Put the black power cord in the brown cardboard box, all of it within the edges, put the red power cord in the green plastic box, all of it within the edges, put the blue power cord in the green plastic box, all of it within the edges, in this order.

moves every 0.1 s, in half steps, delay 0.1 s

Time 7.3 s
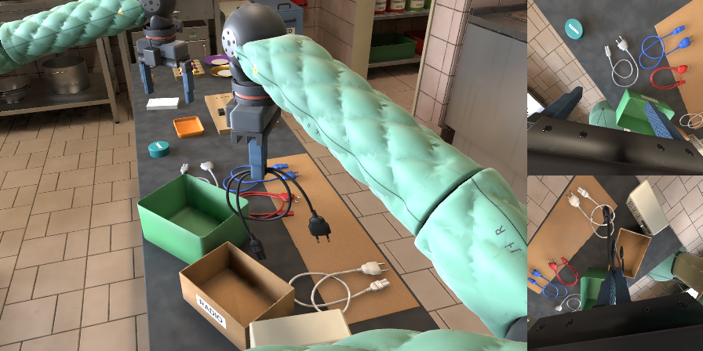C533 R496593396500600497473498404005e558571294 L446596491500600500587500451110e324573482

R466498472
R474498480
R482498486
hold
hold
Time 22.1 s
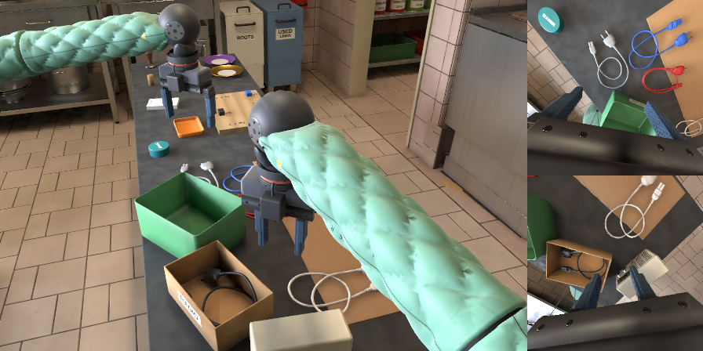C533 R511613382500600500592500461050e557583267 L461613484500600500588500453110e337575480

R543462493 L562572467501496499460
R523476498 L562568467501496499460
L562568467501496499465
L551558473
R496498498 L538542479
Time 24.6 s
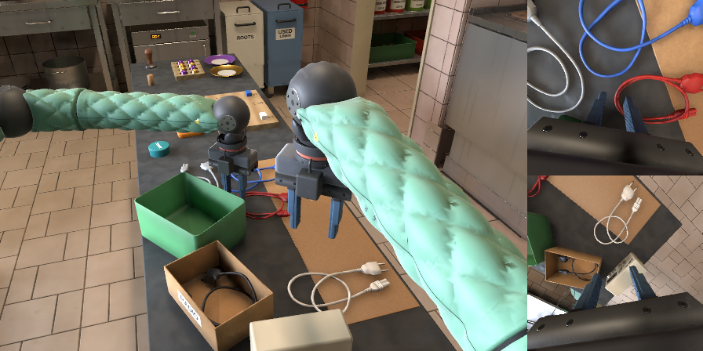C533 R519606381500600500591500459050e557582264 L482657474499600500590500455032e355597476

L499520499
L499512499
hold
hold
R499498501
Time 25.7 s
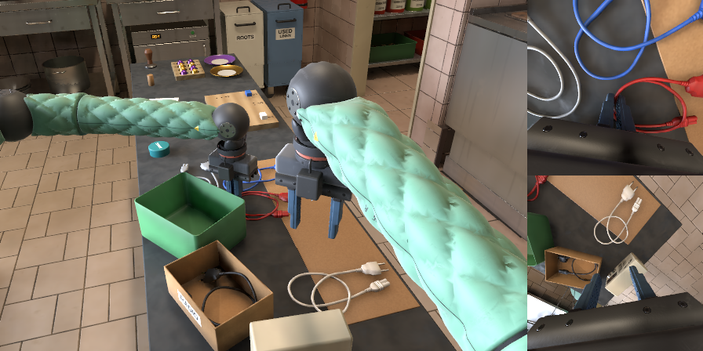C533 R519607381500600500591500459050e557582265 L482659474500600500589500455007e355598476

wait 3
L499496499
L499488499
L500474497
L502458496
L503444494
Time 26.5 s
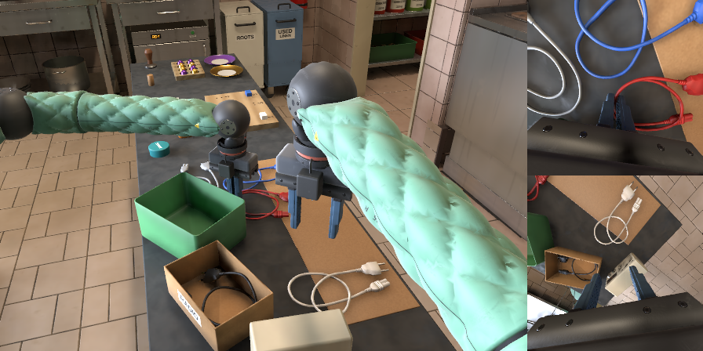C533 R520607381500600500591500459050e557582265 L482655474500600500589500455007e355596476

L507436493
L512422492
L515412489
L519402485
L521400484
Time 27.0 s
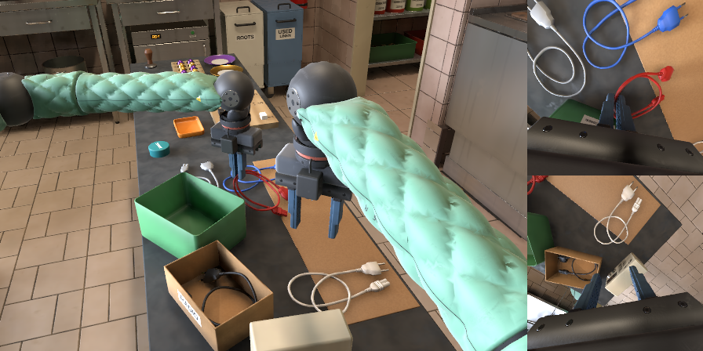C533 R520607381500600500591500459050e557582265 L486635471500600500590500455006e359585475

L521398481
L518396481
L515396478500498500500
L510398475500496500500
L500400470500494500500
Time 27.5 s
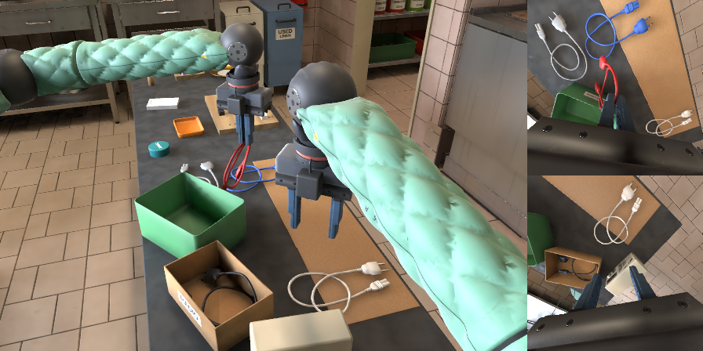C533 R520607381500600500591500459050e557582265 L491610466500600500590500457006e365572473

L490404466500492500500
L478418458500490500500e500456494
L467428452500488500500e490438495
L454444447500486500500e476448500
L447456442499486501500e476470503
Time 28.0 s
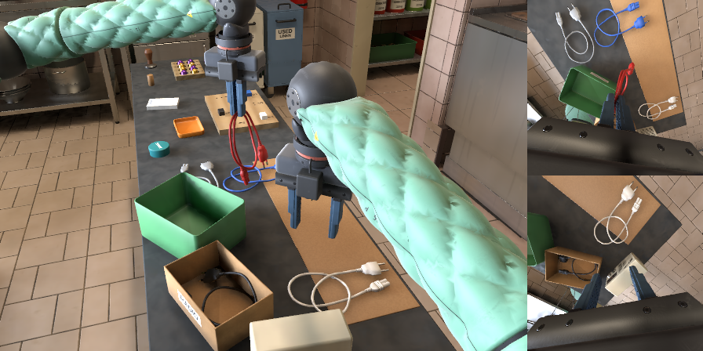C533 R519607381500600500591500459050e557582265 L485590455500600500594500465006e361557473

L445472440499486501500e476488506
L443480435499484501500
L446490441500486500500
L453498448500488500500
L461502460499490501500
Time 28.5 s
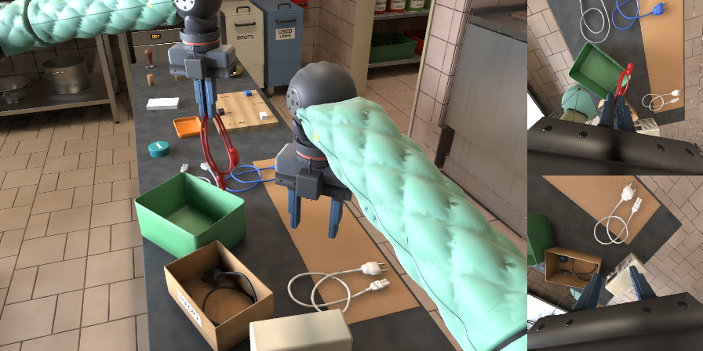C533 R519606381500600500591500459050e557582265 L472586440500600500597500477006e352554475

L469502469499494501500
L477500478499496501500
L485498487500496500500
hold
hold
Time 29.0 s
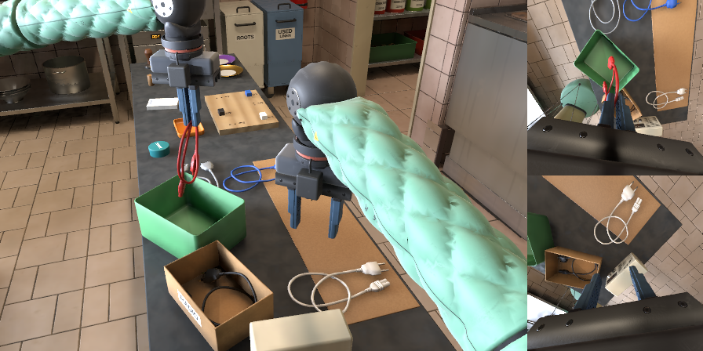C533 R519607381500600500591500459050e557582265 L467586435500600500598500481006e350554475

hold
hold
hold
hold
hold
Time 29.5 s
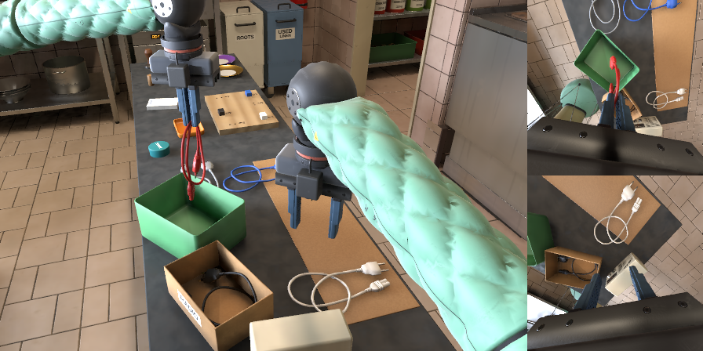C533 R519607381500600500591500459050e557582265 L467586435500600500598500481006e350554475

hold
hold
hold
hold
hold
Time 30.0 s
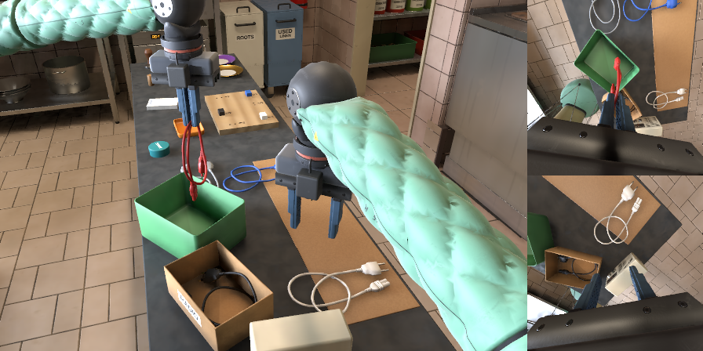C533 R519607381500600500591500459050e557582265 L467586435500600500598500481006e350554475

hold
hold
hold
hold
hold
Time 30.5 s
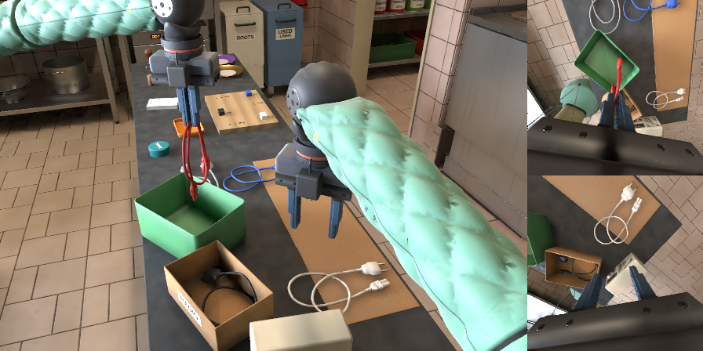C533 R519607381500600500591500459050e557582265 L467586435500600500598500481006e350554475

hold
hold
hold
hold
hold
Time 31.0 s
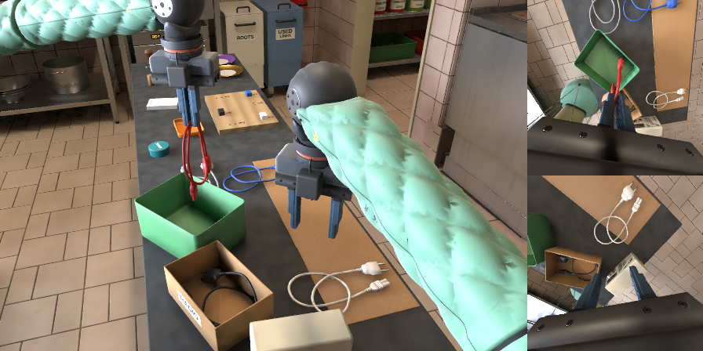C533 R519607381500600500591500459050e557582265 L467586435500600500598500481006e350554475

hold
hold
hold
hold
hold
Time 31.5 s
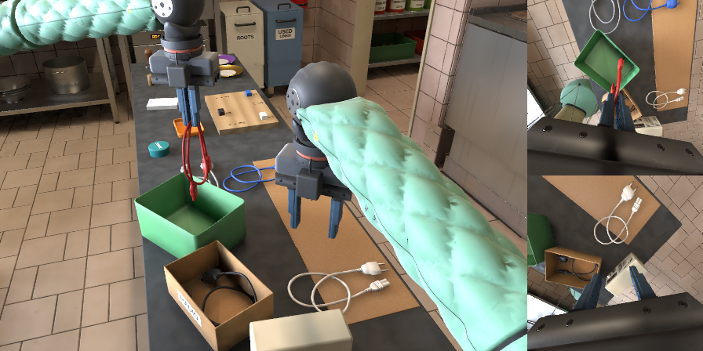C533 R519607381500600500591500459050e557582265 L467586435500600500598500481006e350554475

hold
hold
hold
hold
hold
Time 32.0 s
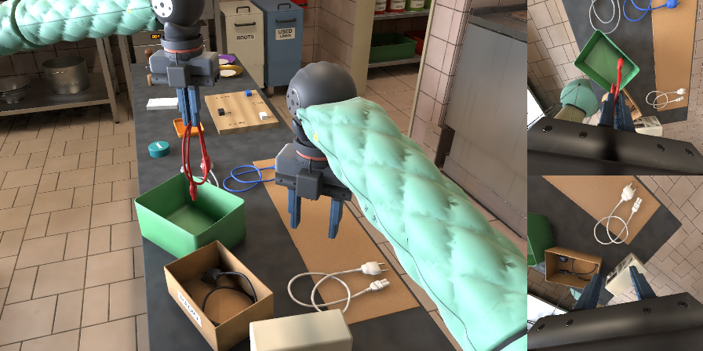C533 R519607381500600500591500459050e557582265 L467586435500600500598500481006e350554475

L497498497
L499508496500502500500
L499522493500506500500
L500544492500510500500
L502562487500514500500
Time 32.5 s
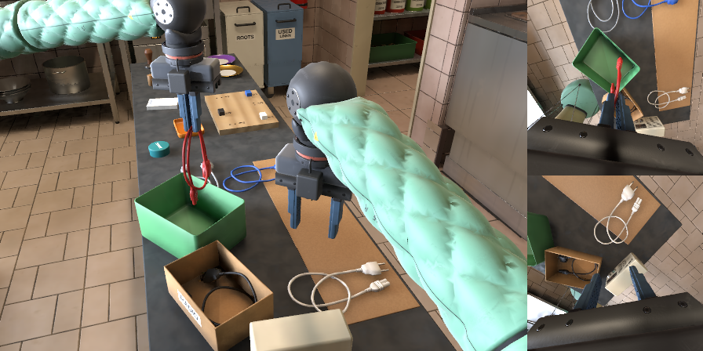C533 R519606381500600500591500459050e557582265 L468591434500600500597500478006e351557476

L502580487500516500500
L503586489500516500500
L502586493500512500500e513548502
L499584496501510499500
L488576505501510499500
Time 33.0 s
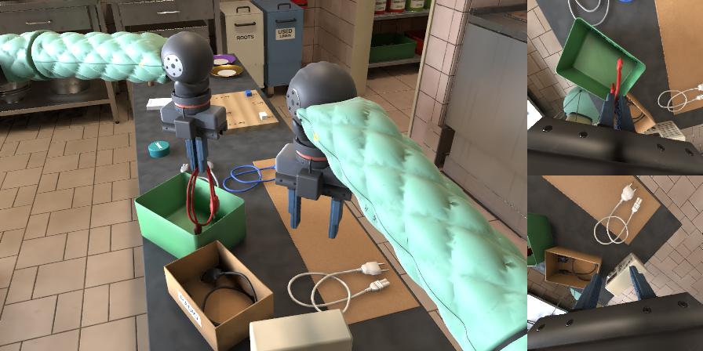C533 R520607381500600500591500459050e557582265 L469614431500600500594500466006e352569477

L474566516500508500500
L456556529500508500500
L446546539500508500500
L441544543500506500500
L444546540500504500500
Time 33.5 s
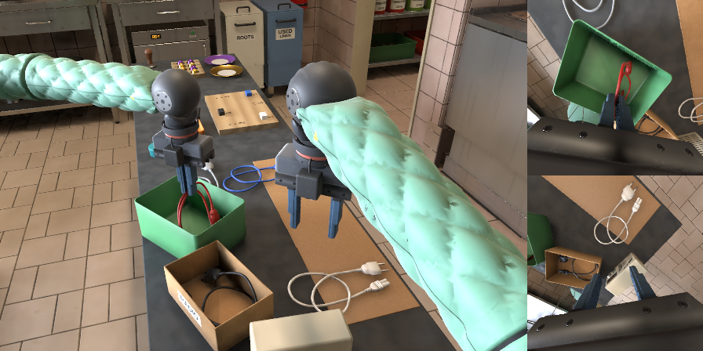C533 R519606381500600500591500459050e557582265 L459629439500600500591500459006e339578480

L450552535500504500500
L456554529500504500500
L464558522
L472556517
L480556510e489528500
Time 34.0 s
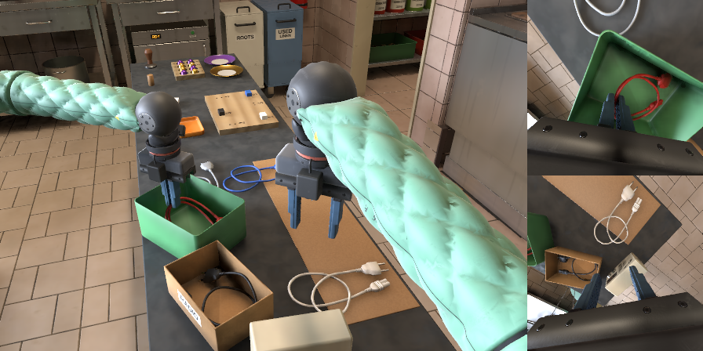C533 R519606381500600500591500459050e557582265 L448644446500600499590500457006e327587482

L487548507
L491538502
L494526503
L496512501
L497502500
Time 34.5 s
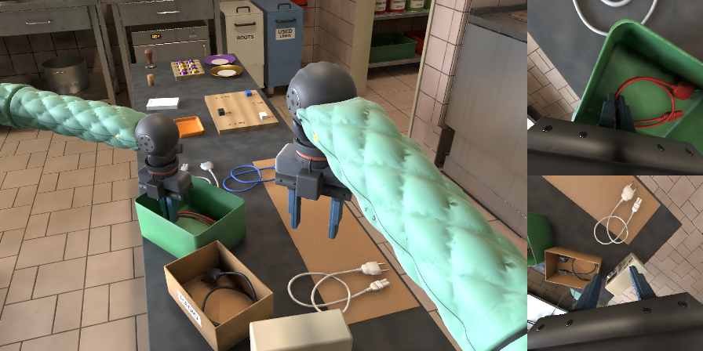C533 R519607381500600500591500459050e557582265 L447654448500600499590500457006e325591481

hold
hold
L499496499500502500519
hold
hold
hold
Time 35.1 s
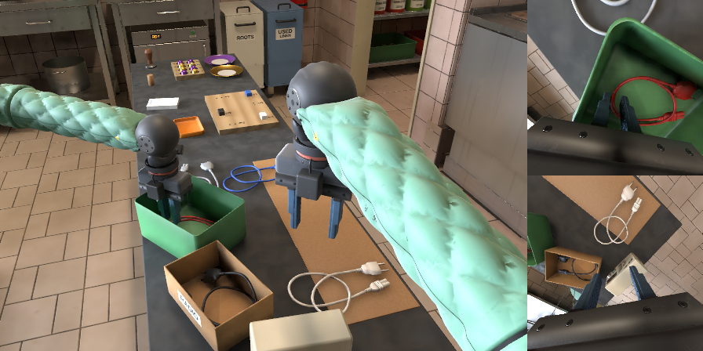C533 R520607381500600500591500459050e557582264 L447654448500600499590500456025e325590481

L497486500
L497462500
L499440499
L499426499501500499500
L499414499
